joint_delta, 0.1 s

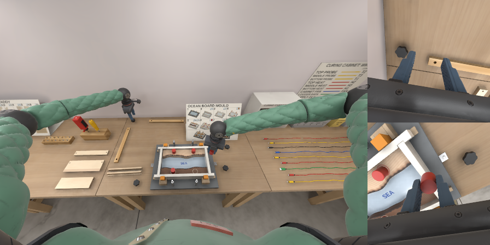R joints 88 47 -122 125 -111 64 -78, 552 -178 144, -2 0 -100, -31 -95 1, 26. L joints 72 49 -91 77 81 -73 -60, 880 419 142, 0 0 -100, -100 1 0, 47. Torso joints 932. Base. Head 0 46. Camera 147 1 832, 69 0 -72, 0 -100 0

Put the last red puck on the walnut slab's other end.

R478444493525454508512474 T499 B500500500 E500499
